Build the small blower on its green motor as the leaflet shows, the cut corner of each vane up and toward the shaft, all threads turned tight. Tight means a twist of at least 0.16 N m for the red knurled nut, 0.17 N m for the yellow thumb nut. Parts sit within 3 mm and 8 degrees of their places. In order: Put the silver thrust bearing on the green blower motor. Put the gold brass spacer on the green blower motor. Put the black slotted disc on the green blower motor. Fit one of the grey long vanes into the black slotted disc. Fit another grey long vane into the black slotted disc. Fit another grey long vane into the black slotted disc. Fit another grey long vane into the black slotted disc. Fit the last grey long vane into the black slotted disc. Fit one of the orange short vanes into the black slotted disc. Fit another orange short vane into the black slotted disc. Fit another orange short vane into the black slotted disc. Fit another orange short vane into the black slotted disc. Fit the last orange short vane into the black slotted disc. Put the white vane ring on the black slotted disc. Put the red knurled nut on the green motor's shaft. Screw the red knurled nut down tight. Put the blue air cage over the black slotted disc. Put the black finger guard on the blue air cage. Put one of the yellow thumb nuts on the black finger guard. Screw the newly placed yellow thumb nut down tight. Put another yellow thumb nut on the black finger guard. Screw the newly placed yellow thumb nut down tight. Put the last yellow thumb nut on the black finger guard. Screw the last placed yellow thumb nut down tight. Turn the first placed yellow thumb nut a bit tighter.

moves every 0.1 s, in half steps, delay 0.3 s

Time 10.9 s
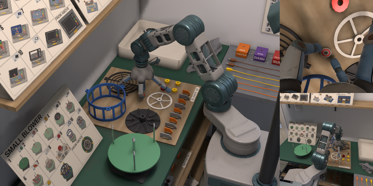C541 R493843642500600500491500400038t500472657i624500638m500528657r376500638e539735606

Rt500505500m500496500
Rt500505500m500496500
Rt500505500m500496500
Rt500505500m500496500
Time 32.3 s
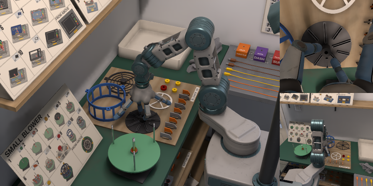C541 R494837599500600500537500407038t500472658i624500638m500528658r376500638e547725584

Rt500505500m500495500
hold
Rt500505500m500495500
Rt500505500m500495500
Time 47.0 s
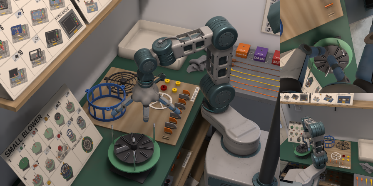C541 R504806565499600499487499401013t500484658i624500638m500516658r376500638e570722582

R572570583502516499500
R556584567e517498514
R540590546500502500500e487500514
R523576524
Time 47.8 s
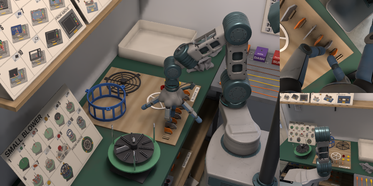C541 R524835588500600500465500406013t500484658i624500638m500516658r376500638e580722587

hold
R497512499
R499522498
R500528500e483510503
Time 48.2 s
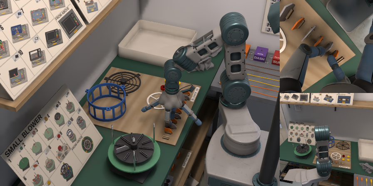C541 R524835588500600500465500406013t500484658i624500638m500516658r376500638e579722587

R500526500
hold
R497504499t500506500m500494500
hold
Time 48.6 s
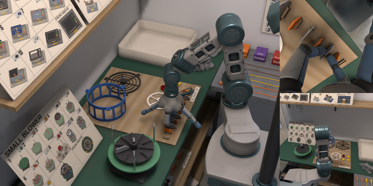C541 R524840588500600500465500406013t500484658i624500638m500516658r376500638e575724588

Rt500506499m500494499
R500500500t500506499m500493499
R500498500t500502499m500496498
R500482500t500503498i495500504m500494496r503500502
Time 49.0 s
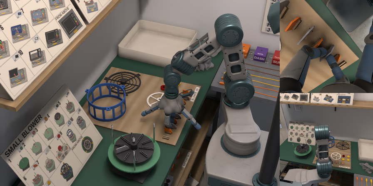C541 R524841588500600500465500406002t500489658i624500638m500511658r376500638e574724588

R499462498500504500500i493500506m500494496r505500504
R493432492500522500500t500505498i493500506m500493497r507500506
R487406485500544500500i493500505m500494498r507500505
R475396468499566498500i493500505r507500505
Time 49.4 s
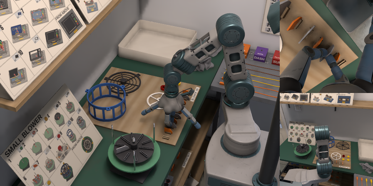C541 R524837588499600500464500407000t500491657i620500641m500509657r379500640e578723588

R465398453499582498500i494500504m500493497r507500505
R451406441499590498500
R445416430499592498500
R437432421499592498500t500504498i498500502r502500501
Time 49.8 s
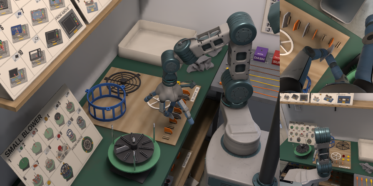C541 R518813580499600500422499438000t500491657i612500648m500509658r388500647e586722587

R430452413499592498500
R427484410496590500500
R430514411492586502500
R442544425492568502500i501500499
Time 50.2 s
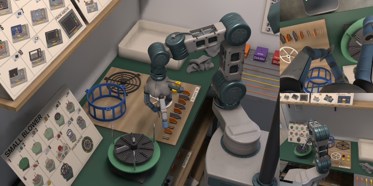C541 R506801566500600500400500493000t500491657i610500649m500509658r390500649e575722584

R454562443492548502500
R474558466494526501500
R491544489i499500500e482514496
R499524498
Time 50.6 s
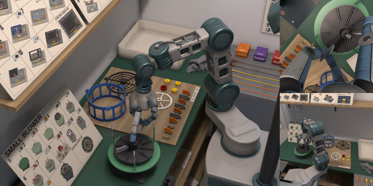C541 R493810549498600496411500545000t500491657i610500649m500509658r391500649e559723578

R503508501
hold
hold
R500502500500500504500
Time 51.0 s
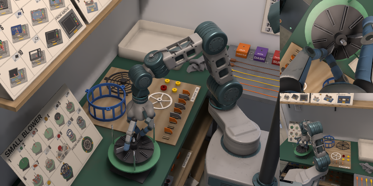C541 R492814548498600495411500546000t500491657i609500649m500509658r391500649e557725577

R499504498501500506500
R501506497
R500508500501500502500
R501508502503500501500
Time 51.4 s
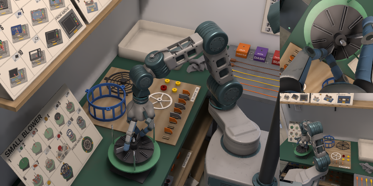C541 R492815548495600495411498546000t500491657i609500649m500509658r391500649e558725577

R501504502503500498500
R499502498505500497500
R498504497509500495500
hold
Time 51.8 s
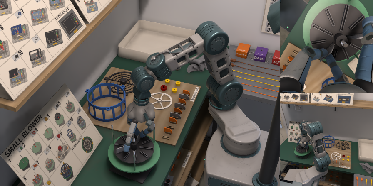C541 R492816548495600497411497546000t500491657i609500649m500509658r391500649e558725577

hold
hold
R500504500
R500506500t500503499m500495497
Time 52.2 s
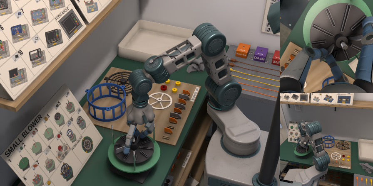C541 R492816548497600501411497546000t500491657i609500649m500509658r391500649e555725575

Rt500501500m500498499
Rt500499500m500501500
R500500500t500497500m500503500
Rt500495500m500505500
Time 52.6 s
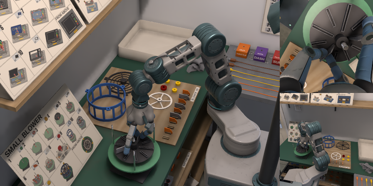C541 R492817548497600501411497546000t500490658i609500649m500510658r391500649e555726575

Rt500494499i507500495m500506499r493500495
Rt500496499i510500493r491500493
Rm500502500r491500494
R500498500i507500495r494500496
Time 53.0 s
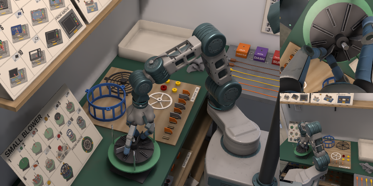C541 R492817548497600501411497546009t500486658i610500648m500514658r389500648e555726575

R500484500i506500495r495500496
R502464503500498500500i505500496r495500496
R512438516502494499500
R521420534501482497500
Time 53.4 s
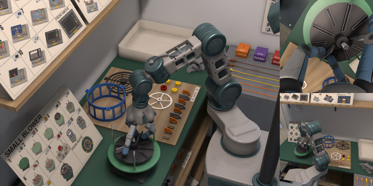C541 R492815548497600501411497546013t500484657i622500640m500516658r379500641e556725575

R538426559500456496500
R555444582500430496500
R565474596501416497500
R567504600501410497500
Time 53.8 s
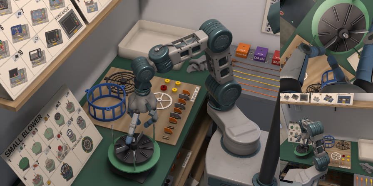C541 R497801555498600500405498530013t500484657i624500638m500516658r376500638e564723580

R565532599501410497500
R563548596501410497500
R563556591502410499500
R562560589502412499500
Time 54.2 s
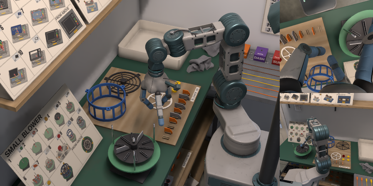C541 R511801576499600499406499467013t500484657i624500638m500516658r376500638e581722586

R557568585502416499500
R552578576502426499500
R540588560503452501500
R527590540503478501500
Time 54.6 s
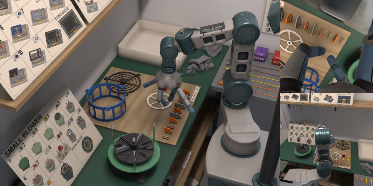C541 R525816597500600499451499413013t500484657i624500638m500516658r376500638e590722588

R513572520
R504548507
R500524500
R499508498
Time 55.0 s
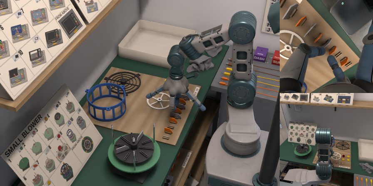C541 R530833604500600499466500406013t500484657i624500638m500516658r376500638e585722590

hold
R500500500
R500502500
R500512500
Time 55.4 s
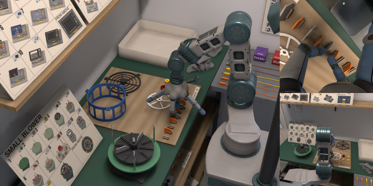C541 R530835604500600500466500406013t500484657i624500638m500516658r376500638e583723590

R500522500498500501500
R498526501
R498524501498502501500
R499516498
Rt500504501m500494500
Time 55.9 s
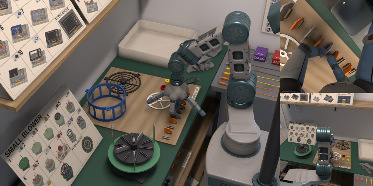C541 R530838604500600499466499406013t500484657i624500638m500516658r376500638e580723591

R500500500
Rt500505500m500494499
Rt500506499m500494499
R500496500t500506500m500495500
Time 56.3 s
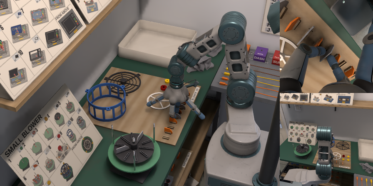C541 R530841604499600499465499406009t500486658i624500638m500513658r376500638e579724592

R499482498t500501499m500499499
R494462494t500503498i499500501m500494496r502500502
R478438478i496500504m500493495r504500504
R459420456502502499500t500504498i494500505r506500505
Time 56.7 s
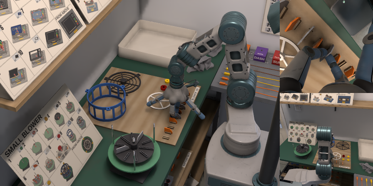C541 R530840604499600499465499406000t500491658i624500638m500510659r376500638e580723591

R444418437501510497500m500494497r505500504
R434426427501518497500i496500504r504500504
R427434419500522500500i494500504r506500504
R423442415500522500500
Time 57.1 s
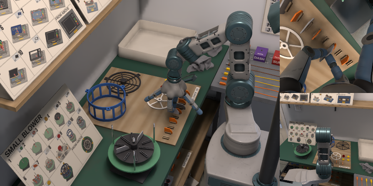C541 R524826598499600500464499407000t500490657i619500642m500509657r381500642e584722588

R421448412499524498500
R418456411499524498500i496500503r504500503
R416466407497524499500e417512475
R415476406497524499500
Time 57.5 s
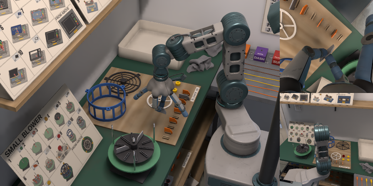C541 R506811578500600500447500415000t500491657i613500647m500509657r387500647e574722585

R418490406496522497500
R416502407495520496500
R430520425495514496500
R451532445495506498500
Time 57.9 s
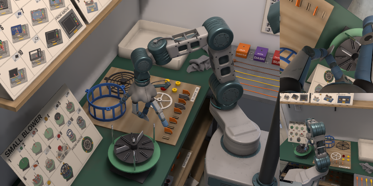C541 R489805559501600499433500425000t500491657i610500649m500509657r390500649e555725578

R474538471
R491536491
R500524500
hold
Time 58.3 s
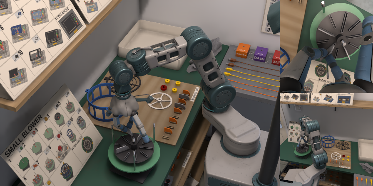C541 R478810546504600496429500430000t500491657i610500649m500509657r390500649e541729572

R501500502500500500500
hold
hold
R500502500499500498500
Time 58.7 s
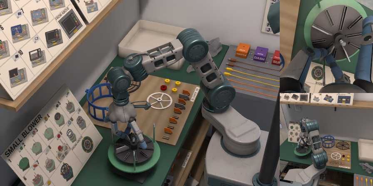C541 R477814546504600496429500430000t500491657i610500649m500509657r390500649e540729572

R500506500501500497500
R500508500
R499508498
R500506500
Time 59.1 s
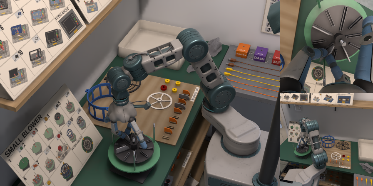C541 R477815546505600496429500430000t500491657i610500649m500509657r390500649e540729572

R498504501501500502500
R500504500505500504500
R503504498508500507500
hold
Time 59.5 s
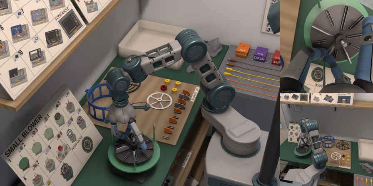C541 R477816546504600496429501430000t500491657i610500649m500509657r390500649e539730571

hold
hold
R500504500
R500508500t500503499m500495498
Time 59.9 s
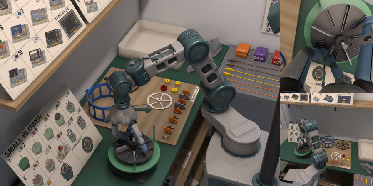C541 R477816546502600500429501430000t500491657i610500649m500509657r390500649e541729570

Rt500501499m500498499
Rt500499500m500501500
Rt500497500m500503500
Rt500495500m500505500
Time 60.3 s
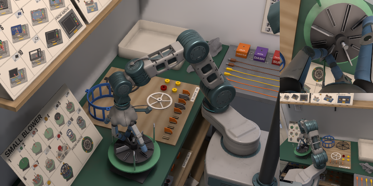C541 R477818546502600500429501430000t500490658i610500649m500509658r390500649e540729570

Rt500495500i507500495m500506500r493500495
Rt500497500i510500492m500504500r490500492
Ri511500491r489500491
R500498500i508500493r492500493
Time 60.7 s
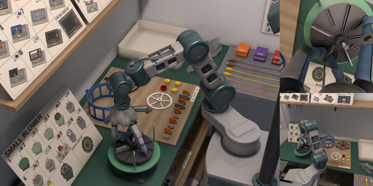C541 R477818546502600500429501430009t500485657i611500649m500514658r389500649e540729570

R501486502i505500496r495500496
R506472506
R521466525r498500499
R539466549501498502500i501500499
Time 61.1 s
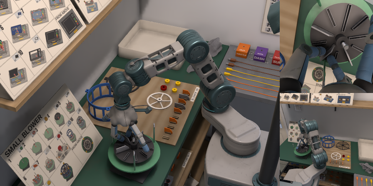C541 R477816546502600500429501430012t500484657i622500639m500515658r378500639e541729570

R558472575499490503500
R572482592498484501500
R578492598500480500500
R576498599500478500500
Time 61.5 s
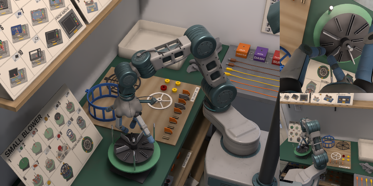C541 R487809558500600500432500426012t500484657i624500638m500516658r376500638e552725576

R577504597502478499500
R578510598502478499500
R575516598501478497500
R575522598501478497500
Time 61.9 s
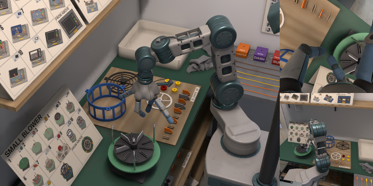C541 R504809580499600500445499416012t500484657i624500638m500516658r376500638e571723585

R574530596500478500500
R575538593500478500500
R572546592502484499500
R568554588502492499500
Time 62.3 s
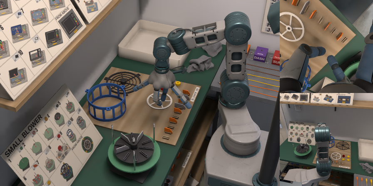C541 R518814598499600499458499409012t500484657i624500638m500516658r376500638e585722588

R559562572502496499500
R545566555e493510525
R524558530
R509544511
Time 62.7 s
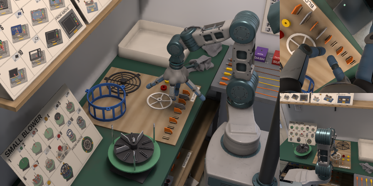C541 R533825616500600499466499406012t500484657i624500638m500516658r376500638e589722591

R498522501
R497506499
hold
hold
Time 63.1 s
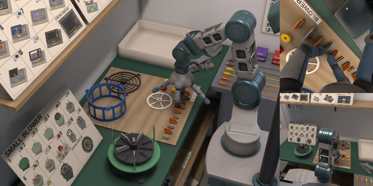C541 R536835620500600499466499406012t500484657i624500638m500516658r376500638e586724595

hold
hold
R500512500
R499524498500502500500
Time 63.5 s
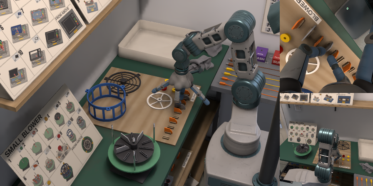C541 R536835620500600500466500406012t500484657i624500638m500516658r376500638e586724594

R499528498
R498526501
R500516500
Rt500505500m500495500
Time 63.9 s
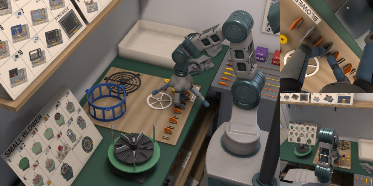C541 R536839620500600500465500406012t500484657i624500638m500516658r376500638e583725596

hold
Rt500505500m500495500
Rt500505500m500494500
R501496502t500505500m500494500
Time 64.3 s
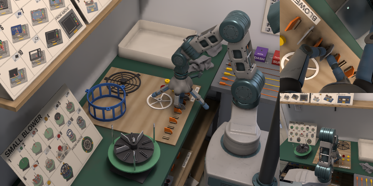C541 R536841620500600500465500406004t500489658i624500638m500512658r376500638e582725596

R500482500t500502498i498500502m500496497r501500501
R498460497500504500500t500503497i494500505m500494495r504500503
R490430483500518500500t500506497i493500506m500491495r505500505
R484406463500536500500i493500506m500492497r506500505
